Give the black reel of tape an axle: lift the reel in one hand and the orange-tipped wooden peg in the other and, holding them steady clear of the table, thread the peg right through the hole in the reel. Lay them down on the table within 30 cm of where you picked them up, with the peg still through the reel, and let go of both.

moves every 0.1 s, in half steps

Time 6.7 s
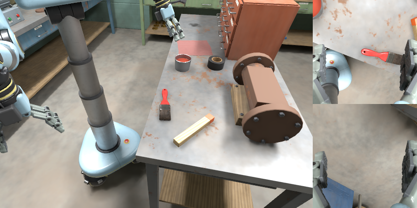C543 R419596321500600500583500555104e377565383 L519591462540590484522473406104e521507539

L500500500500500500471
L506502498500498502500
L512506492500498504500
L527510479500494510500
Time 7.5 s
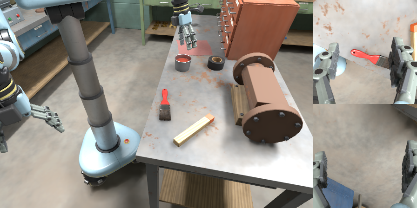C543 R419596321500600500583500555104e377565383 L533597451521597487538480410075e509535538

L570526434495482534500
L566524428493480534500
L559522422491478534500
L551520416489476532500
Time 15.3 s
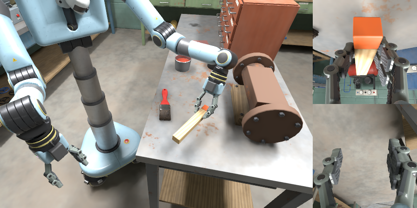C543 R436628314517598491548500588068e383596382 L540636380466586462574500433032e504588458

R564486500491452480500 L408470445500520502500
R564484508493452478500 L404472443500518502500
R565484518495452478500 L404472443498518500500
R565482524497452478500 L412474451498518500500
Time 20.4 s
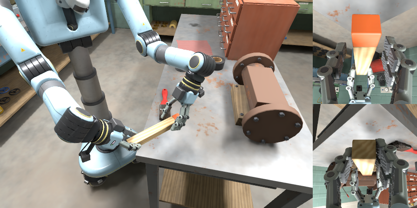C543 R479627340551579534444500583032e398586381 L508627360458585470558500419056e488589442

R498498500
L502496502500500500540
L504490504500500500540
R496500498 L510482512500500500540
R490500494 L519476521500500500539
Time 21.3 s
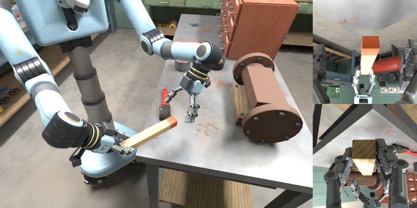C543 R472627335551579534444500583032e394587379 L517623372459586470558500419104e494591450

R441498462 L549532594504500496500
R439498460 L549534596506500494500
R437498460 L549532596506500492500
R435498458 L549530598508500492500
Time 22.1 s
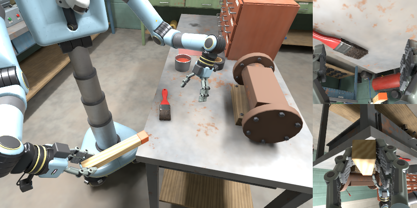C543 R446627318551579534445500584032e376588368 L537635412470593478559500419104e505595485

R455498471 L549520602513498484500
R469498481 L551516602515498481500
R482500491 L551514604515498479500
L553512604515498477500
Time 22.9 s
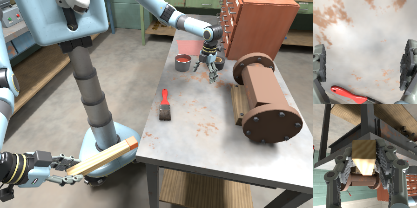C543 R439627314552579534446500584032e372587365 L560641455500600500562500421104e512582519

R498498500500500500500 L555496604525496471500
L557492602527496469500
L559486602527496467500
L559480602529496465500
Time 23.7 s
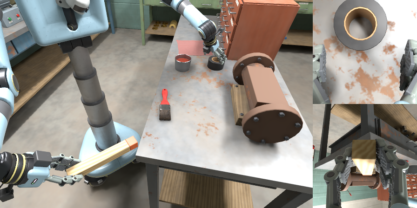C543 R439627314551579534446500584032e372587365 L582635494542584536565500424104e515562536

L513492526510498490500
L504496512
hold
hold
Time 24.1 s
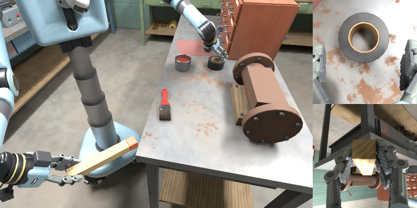C543 R439627314551579534446500584032e372587365 L584634497545580539565500424104e515562536

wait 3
R500498502
hold
R500498500
R500498500
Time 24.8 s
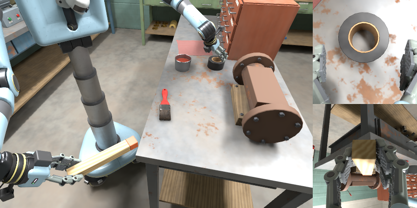C543 R439627314551579534446500584032e372587365 L584634497545580539566500424104e515562536

hold
hold
L500506502
L502514504
L506524508
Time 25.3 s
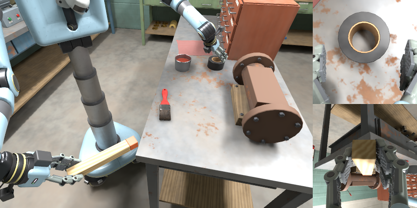C543 R439627314551579534446500584032e372587365 L584635497545580539566500425104e515564536

L510532512
L512538514
L512540514
L514534514
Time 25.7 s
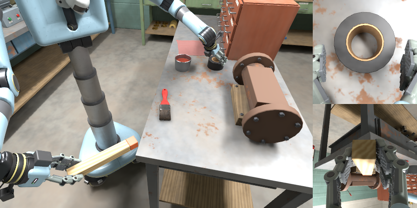C543 R439627314551579534446500584032e372587365 L587643500545580539566500425104e511571534

L514528514
L514518514
L510514512
L508508508
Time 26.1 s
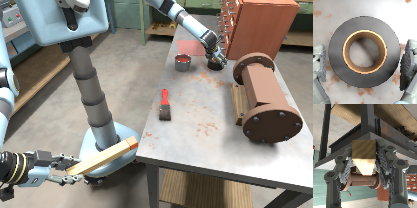C543 R439627314551579534446500584032e372587365 L590648502545580539566500425104e510575532

L504504504
L502500502
hold
hold
L500498500500500500460
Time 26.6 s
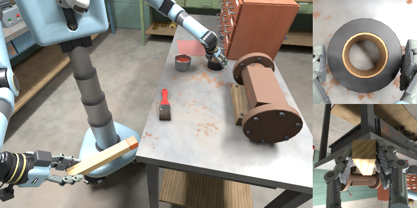C543 R439627314551579534446500584032e372587365 L590648503545580539566500424104e510575532

L500500500500500500460
L500500500500500500460
L500500500500500500490
L498500502500500500490
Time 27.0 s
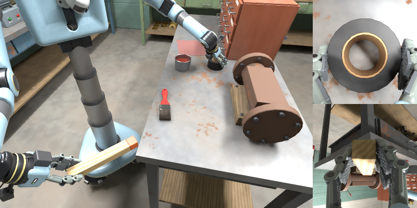C543 R439627314551579534446500584032e372587365 L590648503545580539566500424096e510575532

L498500502500500500490
hold
hold
L500492500
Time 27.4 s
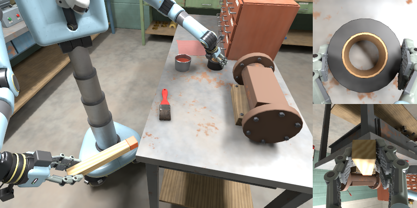C543 R439627314551579534446500584032e372587365 L590648503545580539566500424096e510575532

L500484500
L500468498
L494458494498500502500
L485452478492500508500
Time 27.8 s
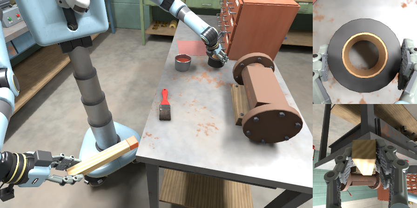C543 R439627314551579534446500584032e372587365 L589642502545581538566500424096e512570534

L473458461487502516500
L460470437479502527500
L447484420473504533500
L441492406469504537500
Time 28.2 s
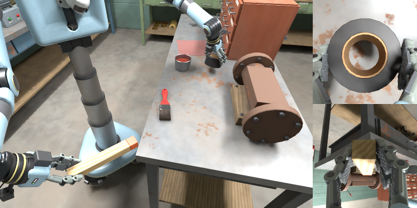C543 R439627314551579534446500584032e372587365 L581637488529593524564500423096e517561535

L437494402467504539500
L435496400467504539500
L433496398469504537500
L435494398471504535500
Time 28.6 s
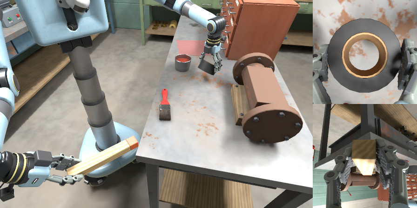C543 R439627314551579534446500584032e372587365 L567636468503600503562501421096e517567530

L435494398471504535500
L435494400473504533500
L435492400475502531500
L435492402477502529500
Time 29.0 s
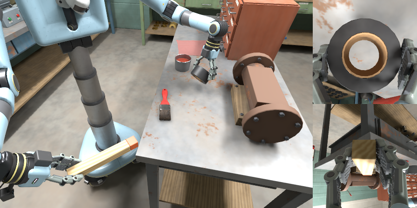C543 R439627314551579534446500584032e372587365 L554635448480597485560500420096e515578519

L435492402479504529500
L435492404479504529500
L437492404481502527500
L437492404481502525500
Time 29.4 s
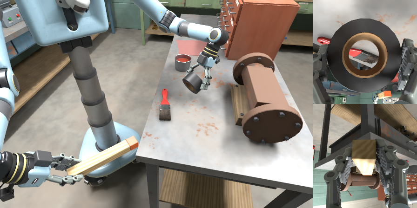C543 R439627314551579534446500584032e372587365 L541635428461588473558501419096e511588504

L437490404483502523500
L437490406485502521500
L439490406485502519500
L439492406487502518500
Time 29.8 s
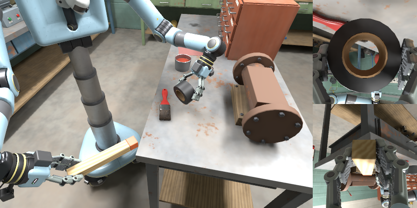C543 R439627314551579534446500584032e372587365 L528633408448578464557500418096e506595489

L439492406489500516500
L439492406488500514500
L439490408488500512500
L439490408490502512500
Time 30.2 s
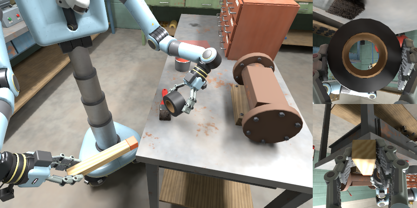C543 R439627314551579534446500584032e372587365 L515632388440569459556500417096e499598473

L439492408492500512500
L439492408492500510500
L441492408494500506500
L441492408494500504500
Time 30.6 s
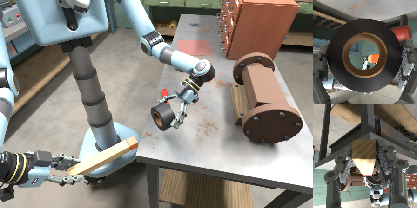C543 R439627314551579534446500584032e372587365 L502631368435563457556500417096e491597457

L441492408496500504500
L447494418496500504500
L456494431
L468494451
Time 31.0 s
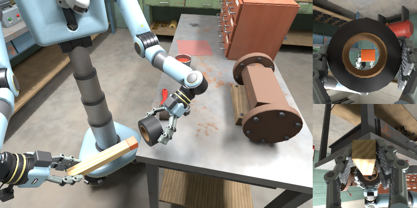C543 R439627314551579534446500584032e372587365 L492630352433560456555500417096e486591443

L481494471
L494498488
L498498498
hold
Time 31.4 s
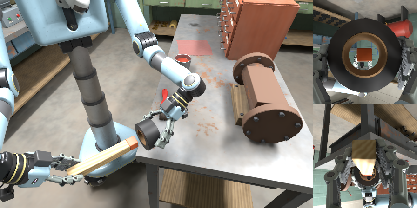C543 R439627314551579534446500584032e372587365 L490630349434560456556500417096e484590440

hold
R500498504
R504500508502500498500
R512502514502502496500
R519502517
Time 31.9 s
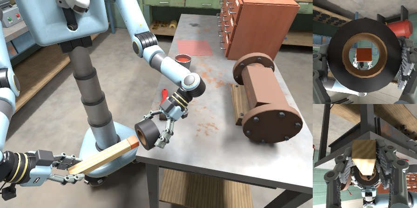C543 R440628315552578534446500584032e372588366 L490630349434560456556500417096e484590440

R527502523
R535500527
R543500531502500498500
R551498534
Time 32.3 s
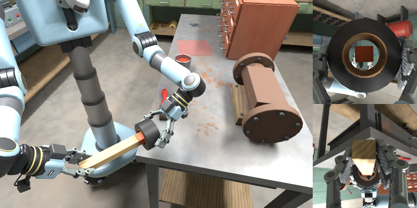C543 R447628320553578534446500584032e376590369 L490630349434560456556500417096e484590440

R555498538
R559496542
R561496542500500500500
R561496542
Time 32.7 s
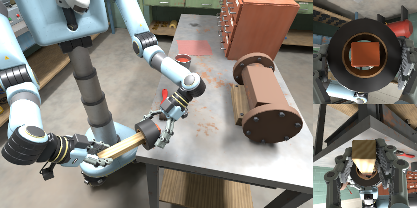C543 R459628328553578534446499584032e384590375 L490630349434560456556500417096e484590440

R559494540498500502500
R555492538496500504500
R551492534496500504500
R545492533496500504500
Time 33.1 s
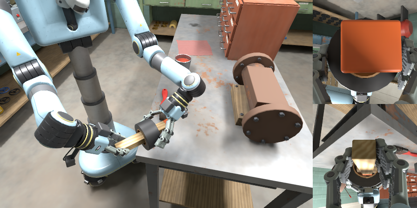C543 R471627336551580532446500584032e393589380 L490630349434560456556500417096e484590440

R537494527496500504500
R529496519498500504500
R516498511
R508496508500500500500
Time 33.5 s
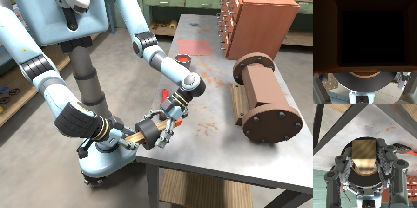C543 R478627340548582531446499584032e398587383 L490630349434560456556500417096e484590440

R502496504
hold
hold
hold
L500498500502500498500
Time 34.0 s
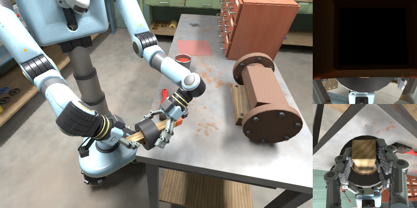C543 R478626341548582531446500584032e399587383 L490630349434560456556500417096e484590440

L498500500504500494500
L498498500506500492500
L498498502506500492500
R500500500500500500526 L500498502504500494500
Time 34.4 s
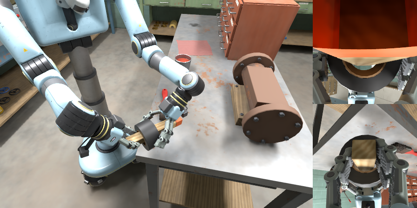C543 R478626341548582531446500584032e399587383 L490630349437565458556500417096e483590440

hold
R500498502
hold
hold
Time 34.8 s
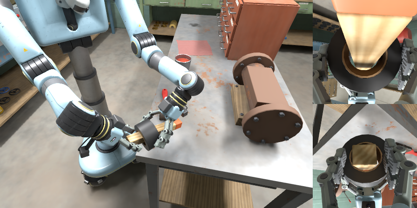C543 R478626341548582531446500584058e399587383 L490630349438566459556500417096e483590439

hold
R498498500500500500526
R494492498 L504496506
R488482494 L512496512500498500500
R480466489 L527498523500490500500
